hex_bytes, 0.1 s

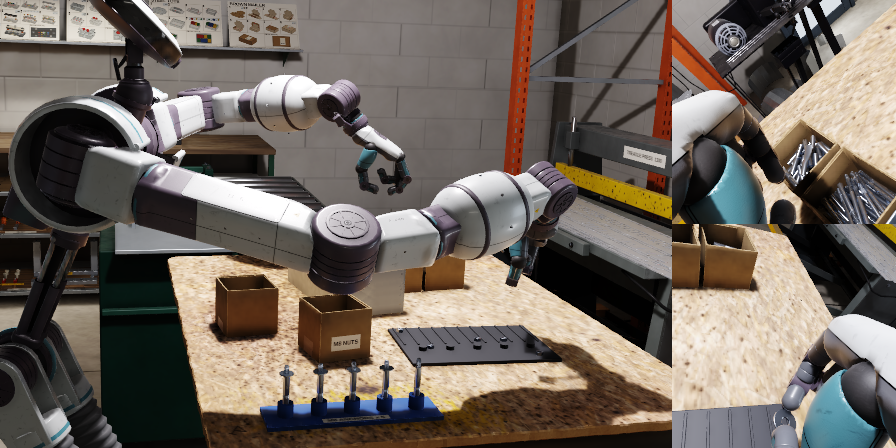R 381 497 1751, -19 98 1, 33 5 94, 8, tips 24 37 133, 27 74 136, 9 55 84. L 130 393 2149, 0 100 0, -100 0 0, 8, tips 24 -38 133, 26 -79 136, 9 -54 93. Base. Camera 615, 1 21 98, 100 -4 0

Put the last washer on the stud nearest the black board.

8446C87D480283E809FFF8008008008008008008008007F1800800800800800800EF7800800800800800800800800800800800800
